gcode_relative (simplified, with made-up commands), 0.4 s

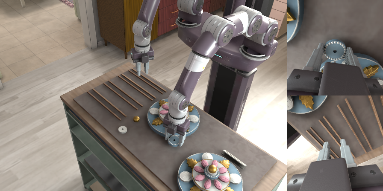R 406 -157 1035, -1 0 -100, 91 -42 -1, 27. L 517 163 914, 0 0 -100, 25 -97 0, 53. Base. Camera 1132 648 1834, -51 -56 -66, -74 67 0

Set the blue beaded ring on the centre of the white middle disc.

T2 G91 G1 X-35.4 Y-34.5 Z52.1 A0.0 B0.0 C0.0 S51.2
